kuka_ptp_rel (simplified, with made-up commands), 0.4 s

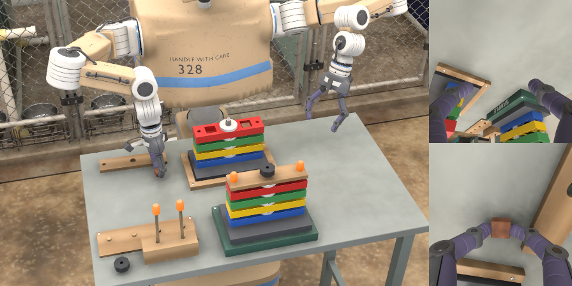R joints 113 33 -111 127 -68 9 -9, 314 -206 879, -1 7 -100, -98 -20 0, 20, tips 0 -18 146, 0 18 146. L joints 134 66 -110 133 -67 19 18, 346 275 995, 24 -33 -91, 82 58 0, 70, tips 0 44 146, 0 -43 147. Torso joints 446. Base. Camera 1748 -357 2168, -75 17 -64, 22 97 -1

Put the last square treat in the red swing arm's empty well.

R: PTP_REL {A1 7.16, A2 -1.41, A3 5.74, A4 -0.10, A5 -3.18, A6 10.11, A7 5.46}
R: GRIP(5.0)
R: SET_thumb({thumb_x 0.0, thumb_y 1.6, thumb_z -0.6})
R: SET_index({index_x 0.0, index_y -1.1, index_z 0.1})
L: GRIP(69.5)
